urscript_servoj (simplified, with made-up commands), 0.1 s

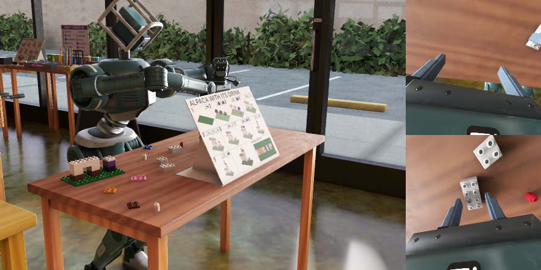R joints 101 -17 -103 79 -77 76 -80, 340 176 32, 1 0 -100, -11 -99 0, 48. L joints 113 94 -96 137 102 -104 44, 269 351 117, -1 0 -100, 0 -100 0, 110. Torso joints 221. Base. Camera 1520 -1263 503, -62 74 -24, 77 64 1
right: servoj([1.7583, -0.3028, -1.7954, 1.3761, -1.3479, 1.3345, -1.3963])
right: rq_move(144)
left: servoj([1.9787, 1.6442, -1.6708, 2.3879, 1.7830, -1.8069, 0.7707])
left: rq_move(0)
set_torso([0.221])
set_base([0.000, 0.000, 0.0000])

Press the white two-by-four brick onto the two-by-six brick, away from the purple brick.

right: servoj([1.7419, -0.3033, -1.8130, 1.3777, -1.3629, 1.3163, -1.3924])
set_base([0.000, 0.000, -0.0001])
